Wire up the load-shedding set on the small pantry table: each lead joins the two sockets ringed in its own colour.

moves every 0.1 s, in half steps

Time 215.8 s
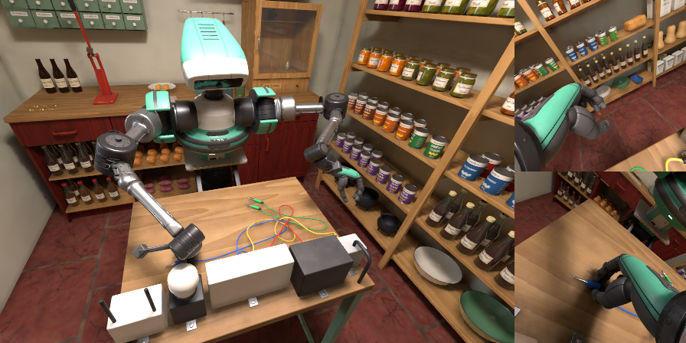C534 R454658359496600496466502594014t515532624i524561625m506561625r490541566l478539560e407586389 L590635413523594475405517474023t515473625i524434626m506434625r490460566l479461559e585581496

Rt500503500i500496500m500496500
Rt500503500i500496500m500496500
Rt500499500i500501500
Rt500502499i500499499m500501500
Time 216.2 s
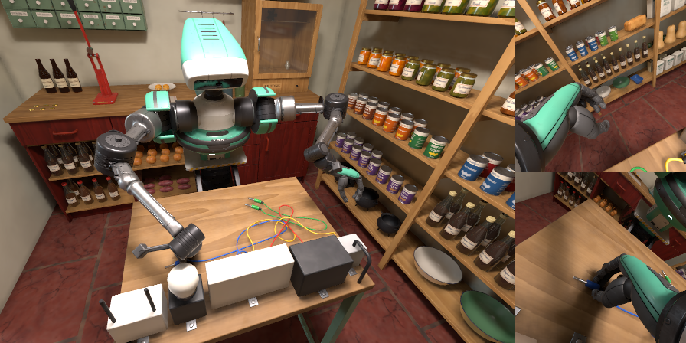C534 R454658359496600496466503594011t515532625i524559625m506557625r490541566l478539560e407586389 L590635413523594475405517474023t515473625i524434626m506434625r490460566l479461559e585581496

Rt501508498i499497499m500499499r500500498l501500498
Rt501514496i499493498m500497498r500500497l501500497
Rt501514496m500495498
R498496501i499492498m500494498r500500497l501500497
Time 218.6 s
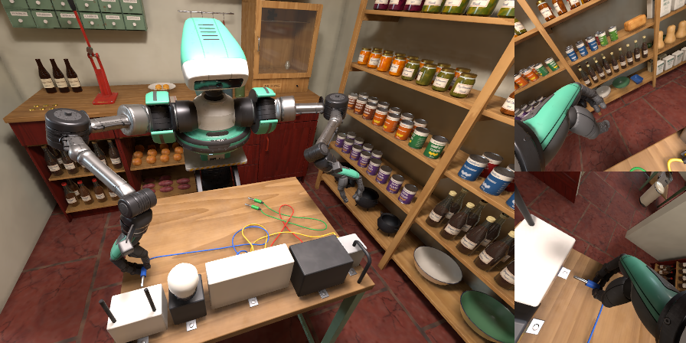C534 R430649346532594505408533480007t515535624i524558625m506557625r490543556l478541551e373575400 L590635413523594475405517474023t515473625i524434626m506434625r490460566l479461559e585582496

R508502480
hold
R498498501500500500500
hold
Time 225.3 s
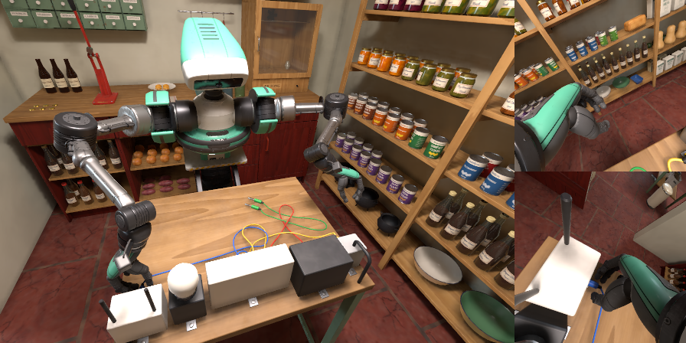C534 R435649333535594500409534476025t515527624i524567625m506567625r490540566l479539559e380576396 L590635413523594475405517474023t515473625i524434626m506434625r490460566l479461559e585581496

R489460530503506500500
R495454545506512501500
R509454562508522501500
R524460573511530502500
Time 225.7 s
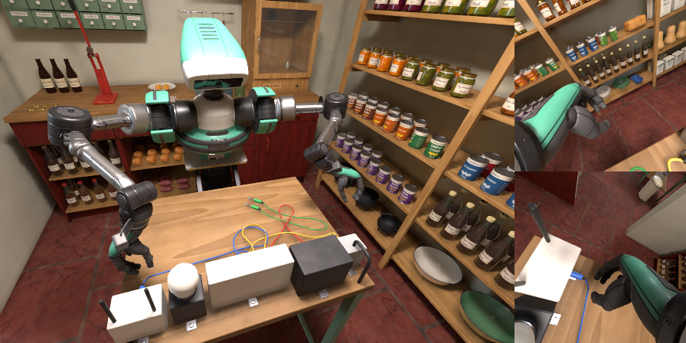C534 R435640343535594499407534488023t515527624i524566626m506566625r490540566l479539559e376572399 L590635413523594475405517474023t515473625i524434626m506434625r490460566l479461559e585581496

R544470584512540504500e519476499
R560476590515550504500
R574482592515558504500
R584486592517564503500
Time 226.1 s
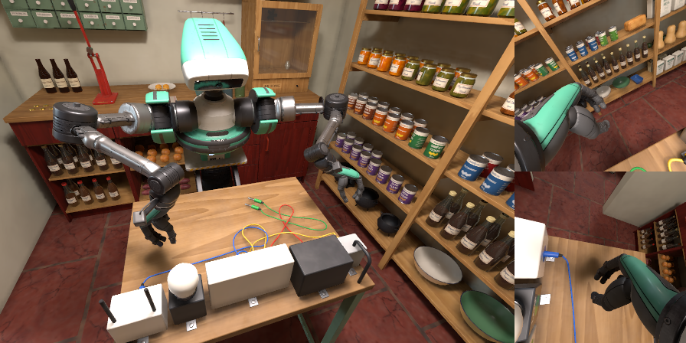C534 R445635358532595496407532519023t515527624i524566626m506566625r490540566l479539559e382568398 L590635413523594475405517474023t515473625i524434626m506434625r490460566l479461559e585582496

R586494588516566501500
R586496584516566501500e555490488
R587498583514564500500
R589500582514564500500
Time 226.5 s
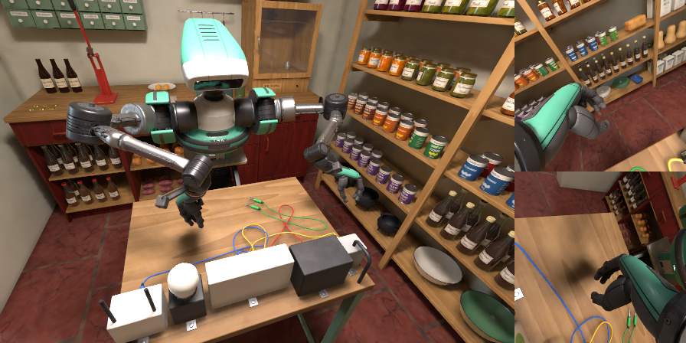C534 R464634377527596490429527565023t515527624i524566626m506566625r490540566l479539559e393567395 L590635413523594475405517474023t515473625i524434626m506434625r490460566l479461559e585582496

R590504583515566497500
R591510585515570497500
R592512587518570497500
R593516584519568496500e538506495
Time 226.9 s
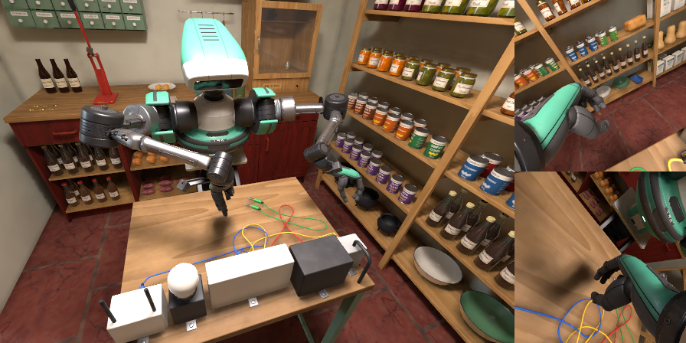C534 R482636394522597488467519593023t515527624i524566626m506566625r490540566l479539559e402568393 L590635413523594475405517474023t515473625i524434626m506434625r490460566l479461559e585582496

R591518581519566496500
R588520580518566497500
R584526578518562497500
R578524570517558496500
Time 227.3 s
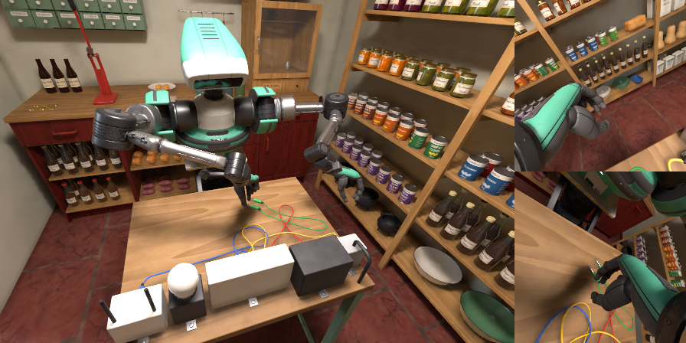C534 R499641410518598490510508599023t515527624i524566626m506566625r490540566l479539559e410569393 L590635413523594475405517474023t515473625i524434626m506434625r490460566l479461559e585581496

R566522559515550497500
R554518550513542498500
R541514537510530498500
R527510525506520498500
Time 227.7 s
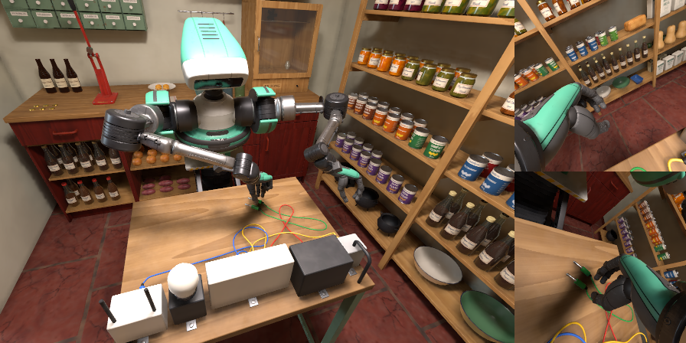C534 R509644419517598494536500593023t515527624i524566626m506566625r490540566l479539559e416569393 L590635413523594475405517474023t515473625i524434626m506434625r490460566l479461559e585581496

R514506512503510498500
hold
hold
hold
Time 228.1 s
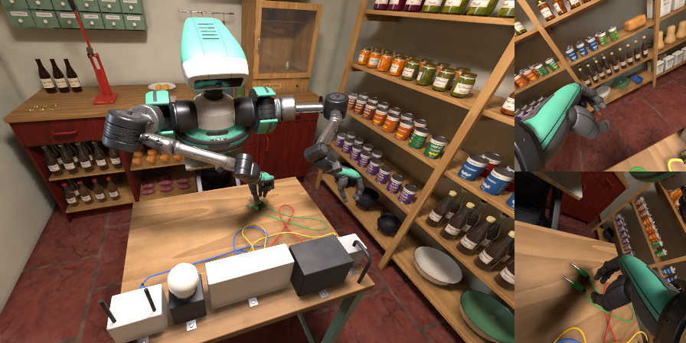C534 R510644420517598494538499592023t515527624i524566626m506566625r490540566l479539559e417569393 L590635413523594475405517474023t515473625i524434626m506434625r490460566l479461559e585581496

R499510498506506505500
R498520497513510515500
R497534495519514521500
R495542496522514524500
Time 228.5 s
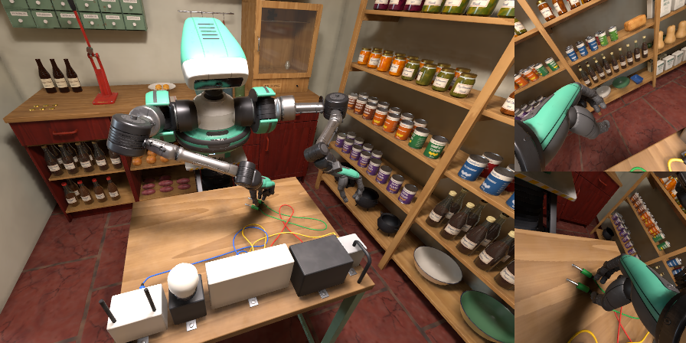C534 R509649420507600503545494589023t515527624i524566626m506566625r490540566l479539559e419572392 L590635413523594475405517474023t515473625i524434626m506434625r490460566l479461559e585581496

R495544496517512520500
R497538500509508513500t500502500i500496499m500498500
R498530501t500504500i500494499m500495500
R500522500t500504500i500494500
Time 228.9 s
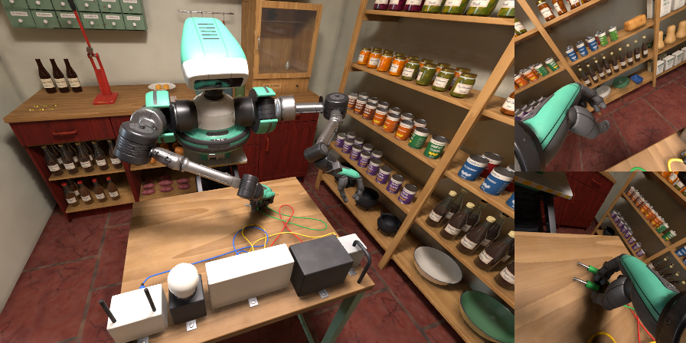C534 R509657420499600509550493586017t515530624i524561625m506563625r490540566l479539559e423578392 L590635413523594475405517474023t515473625i524434626m506434625r490460566l479461559e585581496

R500512500t500504500m500495500
Rt500504500i500496500m500495500
Ri500495500m500495500
Rt500504500i500495500m500495500
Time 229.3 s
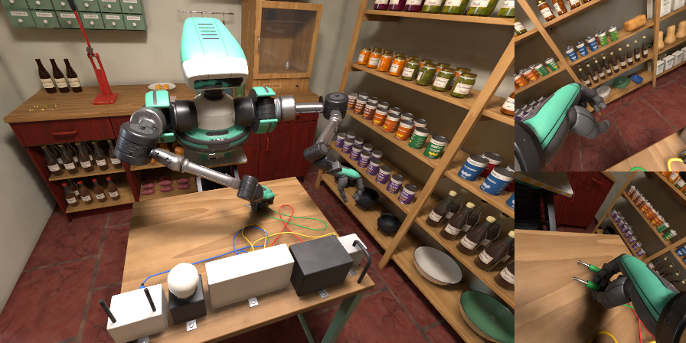C534 R509657420499600509550493586010t515532625i524557626m506557625r490540566l479539559e423578392 L590635413523594475405517474023t515473625i524434626m506434625r490460566l479461559e585581496

Rt500501500i500500499m500495500
Ri500501500m500497500
Rt500507498i499496499m500498499r500500499
Rt501513496i499493498m500497497r500500497l500500498
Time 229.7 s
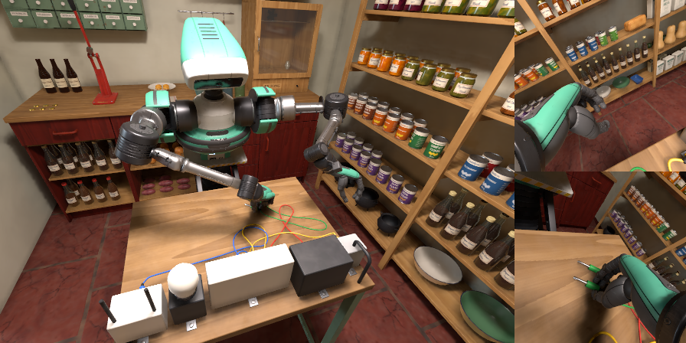C534 R509657420499600509550493586009t515532625i524556626m506555626r490540566l479539559e423578392 L590635413523594475405517474023t515473625i524434626m506434625r490460566l479461559e585581496

Rt501517495i498491497m500495496l501500497
Rr500500497
R498500501m499494497r500500497l501501497
R498486501502498499500r500500497
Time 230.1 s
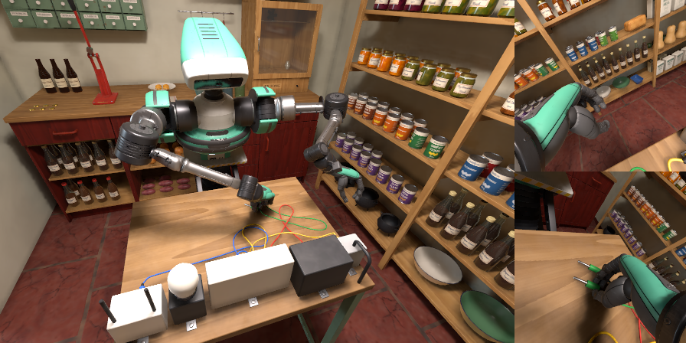C534 R509657420499600509550493586007t515534624i523556626m506555625r490540562l479540556e423578392 L590635413523594475405517474023t515473625i524434626m506434625r490460566l479461559e585581496

R496468498500494497500r500500497l500500498
R489454488494480492500r500500497l500500498
R481452479488464486500
R474456470481448484500r500501497l500501498
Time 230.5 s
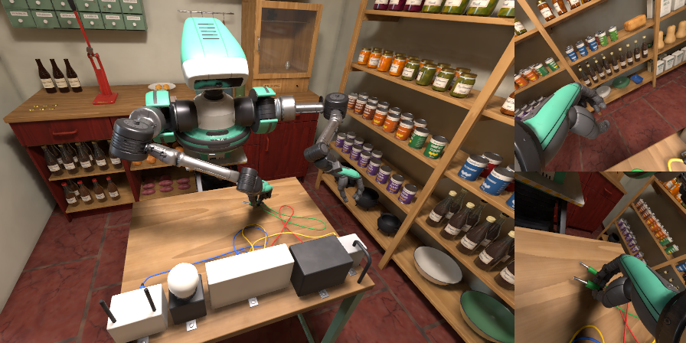C534 R506649417505600504533495594007t515534624i523556626m506555625r490540559l479540553e420576392 L590635413523594475405517474023t515473625i524434626m506434625r490460566l479461559e585581496

R468462464477438484500e488476504
R466468462475434486500e493476505
R465472461474434487500i499491497r499501499l500501499e496476505
R464476459471434491500
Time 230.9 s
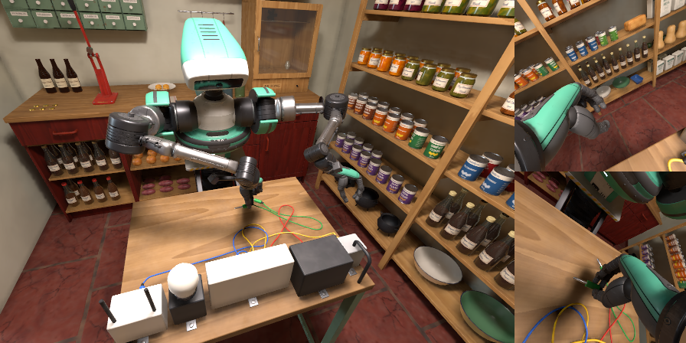C534 R501643409515599492494509599007t515534624i524556626m506555625r490541557l479541552e418571393 L590635413523594475405517474023t515473625i524434626m506434625r490460566l479461559e585582496

R463482458472432495500
R462488456471432501500r500501499
R461494454472432502500
R458498451472434505500
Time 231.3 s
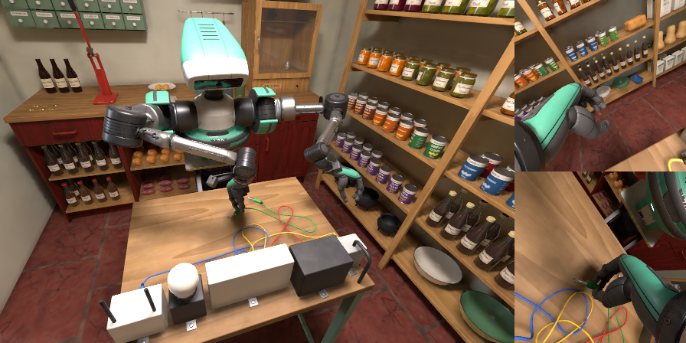C534 R492640399525595482445529578007t515534624i524556626m506555625r490542556l478542551e417567394 L590635413523594475405517474023t515473625i524434626m506434625r490460566l479461559e585581496

R457500449472434510500
R459504448472432512500
R461508447474432516500e499478508
R459512445477434516500
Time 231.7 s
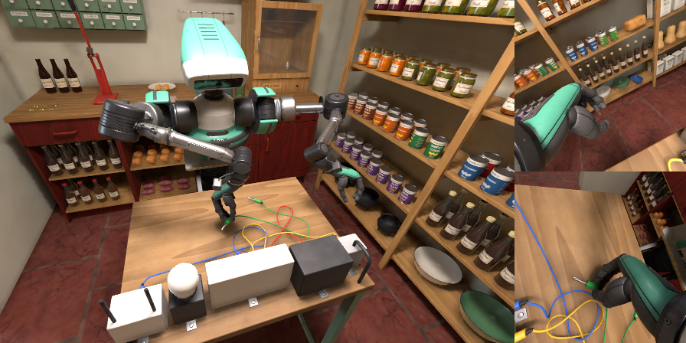C534 R484641388527593477414534538007t515534624i524556626m506555625r490542556l478542551e415563395 L590635413523594475405517474023t515473625i524434626m506434625r490460566l479461559e585581496

R459512445478434518500
R459516441481434515500
R461516434486434515500
R469520431499442508500
